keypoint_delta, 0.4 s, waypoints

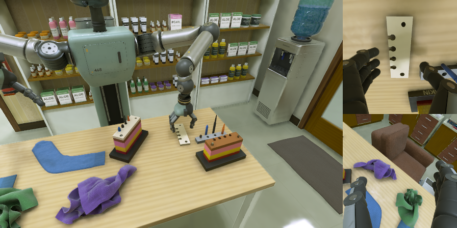R -477 318 482, 61 50 -62, -50 -36 -78, 126, tips 0 -75 145, 23 74 147, 0 74 147, -23 74 147. L 63 619 752, -1 100 -1, 99 1 12, 77, tips 0 48 145, 23 -47 147, 0 -47 147, -23 -47 147. Base. Camera 1481, 1 58 81, 100 -1 0

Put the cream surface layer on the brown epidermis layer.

R500500500500500500500500500 L497525502504499508498500492t500501500i500500500m500500500r500500500 B500500500
